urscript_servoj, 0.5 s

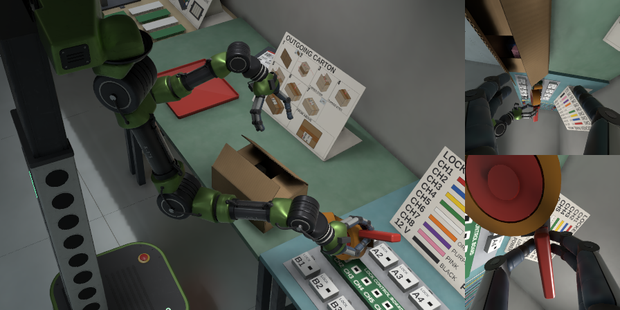R joints 44 13 92 6 -64 -68, 601 -585 196, 93 0 -36, 29 61 74, 15, tips 0 -16 145, 12 16 147, -12 17 146. L joints -28 19 103 0 -74 -132, 570 -117 257, 2 -56 -83, 99 12 -6, 100, tips 0 59 146, 12 -58 147, -12 -58 147. Torso joints 676. Base. Camera -212 -1376 1513, 33 65 -69, 90 -44 1
servoj([0.7690, 0.2210, 1.6037, 0.0999, -1.1112, -1.1788]) # right
rq_move(224) # right
set_thumb([0.000, -0.016, 0.145]) # right
set_index([0.012, 0.016, 0.147]) # right
set_middle([-0.012, 0.017, 0.146]) # right
servoj([-0.4883, 0.3303, 1.8036, 0.0060, -1.2970, -2.2953]) # left
rq_move(53) # left
set_thumb([0.000, 0.059, 0.146]) # left
set_index([0.012, -0.058, 0.147]) # left
set_middle([-0.012, -0.058, 0.147]) # left
set_torso([0.676])
set_base([0.000, 0.000, 0.0000])

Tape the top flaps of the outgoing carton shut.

servoj([0.7634, 0.2258, 1.5992, 0.0954, -1.1161, -1.1722]) # right
rq_move(254) # right
set_thumb([0.000, 0.013, 0.130]) # right
set_index([0.012, -0.009, 0.134]) # right
set_middle([-0.012, -0.009, 0.133]) # right
servoj([-0.4822, 0.3339, 1.7938, 0.0121, -1.2916, -2.2990]) # left
rq_move(52) # left
set_thumb([0.000, 0.058, 0.146]) # left
set_index([0.012, -0.059, 0.147]) # left
set_base([-0.099, -0.038, 0.1113])
